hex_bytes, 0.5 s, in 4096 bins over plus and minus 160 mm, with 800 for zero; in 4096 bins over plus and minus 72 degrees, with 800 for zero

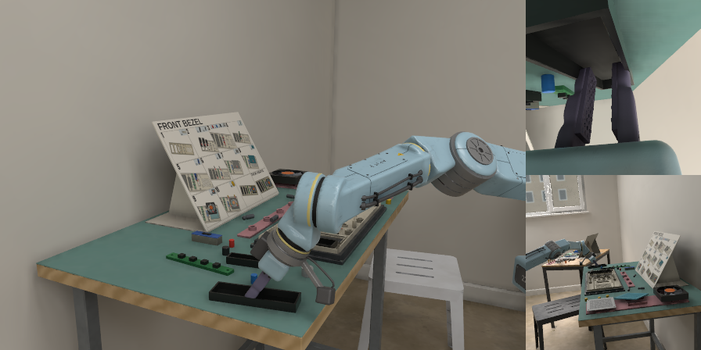R -16 332 648, -54 83 16, -29 0 -96, 16. Base. Camera 352, 0 21 98, 100 0 0

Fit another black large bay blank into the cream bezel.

7156AE64B8C27FA819BD7800800800
